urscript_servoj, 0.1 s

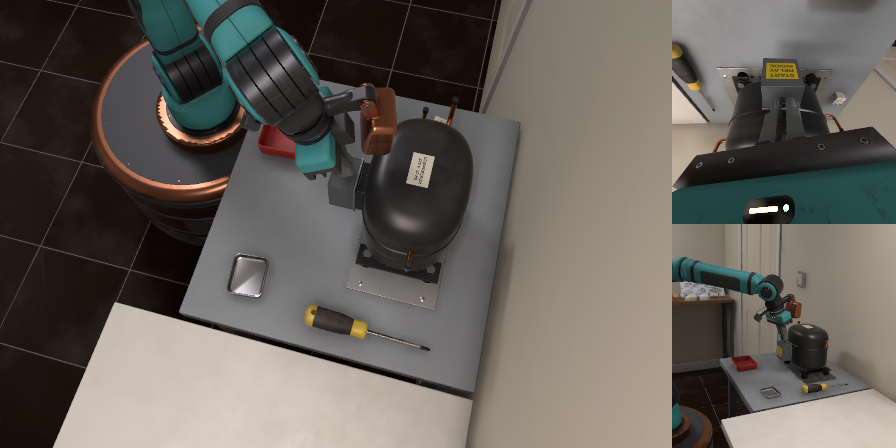R joints 19 -4 102 18 72 -61, 644 -129 159, 27 21 -94, -63 78 -1, 8. Camera 876 -419 864, -24 27 -93, 79 61 -3
servoj([0.3261, -0.0765, 1.7753, 0.3076, 1.2553, -1.0720])
rq_move(237)

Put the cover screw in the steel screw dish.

servoj([0.3300, -0.0679, 1.7368, 0.3144, 1.3087, -1.1291])
rq_move(242)
